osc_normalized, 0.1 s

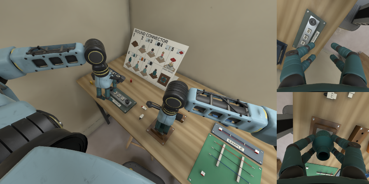R 354 26 879, 0 0 -100, 100 1 0, 36, tips 19 -26 130, 19 27 131, -19 26 130, -19 -25 131. L 346 312 951, 0 0 -100, -96 -29 0, 40, tips 18 28 131, 19 -28 131, -19 -28 131, -19 28 131. Base. Camera 121 36 1355, 57 29 -77, 45 -89 0

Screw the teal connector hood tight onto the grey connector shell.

[0.000, 0.000, 0.000, -0.001, -0.011, -0.328, 0.61, 0.000, 0.000, 0.000, 0.000, 0.000, 0.000, 0.000, 0.000, 0.000, 0.000, 0.000, 0.000, 0.000, 0.000, 0.000, 0.000, 0.000, 0.000, 0.30, 0.000, 0.000, 0.000, 0.000, 0.000, 0.000, 0.000, 0.000, 0.000, 0.000, 0.000, 0.000, 0.000, 0.000, 0.000]
